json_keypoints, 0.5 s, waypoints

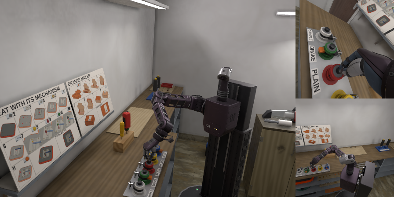R 592 -67 95, 0 0 -100, 97 -25 0, 0, tips 13 34 105, 20 43 106, 5 42 106, -8 34 56, -18 33 50. Base. Camera 1326 761 817, -61 -72 -32, -77 64 4
{"arm": {"points": [591.4, -67.1, 214.8, 581.9, -64.3, 94.8, 601.3, -69.2, 94.8], "thumb": [13.0, 33.7, 104.6], "index": [20.4, 42.7, 105.8], "middle": [5.3, 42.4, 105.5], "ring": [-8.5, 33.7, 55.6], "little": [-17.9, 32.6, 49.9]}, "base": [0.0, 0.0, 0.000]}

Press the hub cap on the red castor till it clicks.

{"arm": {"points": [590.3, -67.1, 198.2, 580.8, -64.3, 78.2, 600.2, -69.2, 78.2], "thumb": [14.1, 48.4, 99.1], "index": [17.8, 35.0, 102.8], "middle": [4.9, 35.4, 101.9], "ring": [-8.5, 33.7, 52.3], "little": [-17.4, 32.6, 47.9]}, "base": [-0.2, -0.2, 0.000]}
